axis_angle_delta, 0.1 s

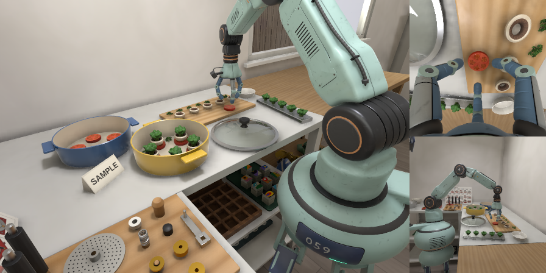R -339 -482 71, -1 0 -100, -75 -66 1, 60, tips 0 -38 147, 33 19 146, -33 19 146. Base. Camera 481 -28 395, -71 -52 -48, -57 82 -4

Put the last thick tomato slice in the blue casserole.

position: 0.0 -0.2 -1.3; gripper: 6.0; thumb: 0.0 0.0 0.0; index: 0.0 0.0 0.0; middle: 0.0 0.0 0.0
base: 0.0 0.0 0.0
